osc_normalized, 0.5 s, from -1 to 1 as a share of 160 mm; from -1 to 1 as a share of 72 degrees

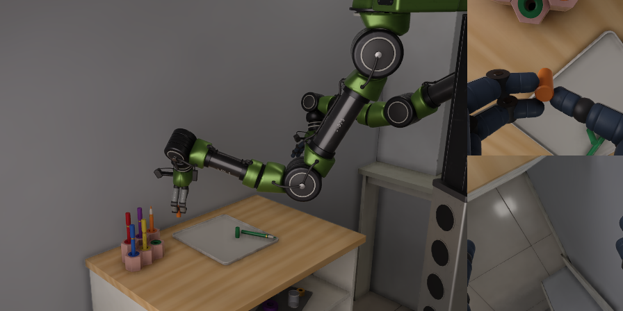R 640 131 150, 28 15 -95, 95 10 30, 126, tips 0 -75 146, 12 73 147, -12 73 147. L 378 657 141, 2 8 -100, 92 -39 -1, 5, tips 0 12 130, 12 -13 131, -12 -7 130. Base. Camera -1053 940 781, 91 -28 -31, -30 -96 1

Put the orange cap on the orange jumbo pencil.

[0.001, 0.002, -0.001, 0.000, 0.000, 0.000, -1.00, 0.000, 0.000, 0.000, 0.000, 0.000, 0.000, 0.000, 0.000, 0.000, 0.234, 0.368, 0.169, -0.064, 0.010, 0.140, 0.98, 0.000, 0.000, 0.000, 0.000, 0.000, 0.000, 0.000, 0.000, 0.000, 0.000, 0.000, 0.000]
